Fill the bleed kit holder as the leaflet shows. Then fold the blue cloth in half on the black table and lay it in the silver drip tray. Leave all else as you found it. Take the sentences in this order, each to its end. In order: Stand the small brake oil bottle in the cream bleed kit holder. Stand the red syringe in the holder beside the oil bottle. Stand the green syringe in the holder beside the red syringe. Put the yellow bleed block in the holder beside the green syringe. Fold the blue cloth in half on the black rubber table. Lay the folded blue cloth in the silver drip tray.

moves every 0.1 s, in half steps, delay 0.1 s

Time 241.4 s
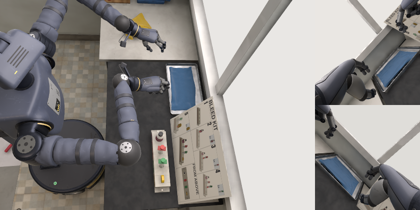C563 R534748391545589504586455526050t515514624i524579625m506579625r490541566l479539559e501707302 L531748451546589501413544521051t516486625i524421625m506421625r490460566l478461559e419703497

done
